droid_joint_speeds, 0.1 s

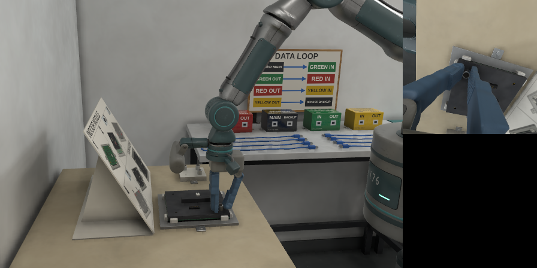R joints 1 54 95 0 30 90, 616 -11 37, 1 0 -100, 100 -3 1, 14. Torso joints 258. Base. Camera 822 932 498, -16 -95 -27, -99 16 2

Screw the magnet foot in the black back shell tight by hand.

[0.03, -0.01, -0.01, 0.05, 0.04, 0.60, 0.95, 0.000, 0.000, 0.000, 0.00]
